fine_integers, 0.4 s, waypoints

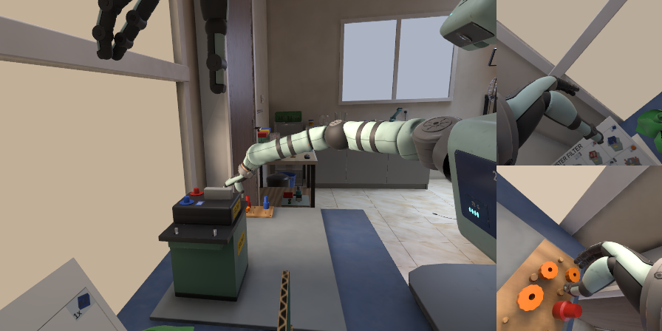R 654 -545 40, 0 1 -100, 98 -18 0, 40, tips 12 13 104, 20 65 105, 5 66 105. L 538 238 445, 34 0 -94, -94 0 -34, 81, tips 13 10 103, 18 -89 104, 3 -90 105. Base. Camera 426 501 413, 15 -96 -22, -99 -15 -4
65428,-54455,4018,-24060,-20076,-68,4022,1228,1283,10412,2009,6527,10524,496,6603,10527,53803,23825,44480,-20320,20344,-3531,8060,1272,1031,10332,1783,-8902,10426,340,-8952,10525,0,0,0

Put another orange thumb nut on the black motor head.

65344,-54414,3271,-24074,-20085,-58,4025,1239,1259,10412,2007,6533,10521,493,6607,10523,53727,23868,44512,-20317,20342,-3530,8060,1271,1030,10332,1783,-8903,10426,340,-8952,10525,-9,-4,-3
